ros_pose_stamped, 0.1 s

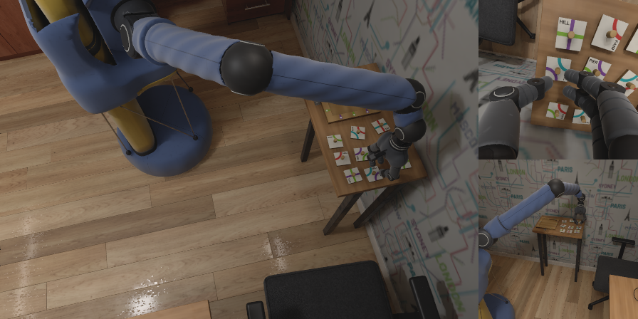R 587 -940 845, 0 1 -100, 12 99 1, 16, tips 0 -20 177, 15 19 178, -15 19 178. Base. Camera 5 -1180 1994, 14 38 -91, 89 -45 -5
pose: {position: {x: 0.5868, y: -0.9400, z: 0.8451}, orientation: {x: -0.062, y: -0.998, z: -0.003, w: 0.000}}
gripper: {position: 0.0165}
thumb: {thumb_x: 0.0000, thumb_y: -0.0201, thumb_z: 0.1766}
index: {index_x: 0.0152, index_y: 0.0189, index_z: 0.1784}
middle: {middle_x: -0.0152, middle_y: 0.0189, middle_z: 0.1784}
base: {forward: 0.0000, left: 0.0000, turn_left: 0.000}

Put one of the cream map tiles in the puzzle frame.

pose: {position: {x: 0.5873, y: -0.9406, z: 0.8375}, orientation: {x: -0.062, y: -0.998, z: -0.001, w: -0.002}}
gripper: {position: 0.0164}
thumb: {thumb_x: 0.0000, thumb_y: -0.0206, thumb_z: 0.1769}
index: {index_x: 0.0152, index_y: 0.0188, index_z: 0.1785}
middle: {middle_x: -0.0152, middle_y: 0.0189, middle_z: 0.1785}
base: {forward: 0.0001, left: 0.0000, turn_left: 0.000}
